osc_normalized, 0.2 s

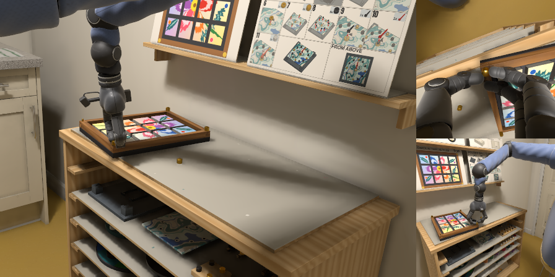R 622 -63 51, 16 -1 -99, 60 80 10, 4, tips 0 -15 159, 15 15 160, -15 7 159. Base. Camera -245 -902 493, 80 50 -33, 55 -83 7

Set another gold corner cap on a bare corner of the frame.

[0.000, 0.000, 0.000, 0.000, 0.000, 0.000, 0.97, 0.000, -0.015, 0.009, 0.000, 0.032, 0.012, 0.000, 0.000, 0.000, 0.000, 0.000, 0.000]
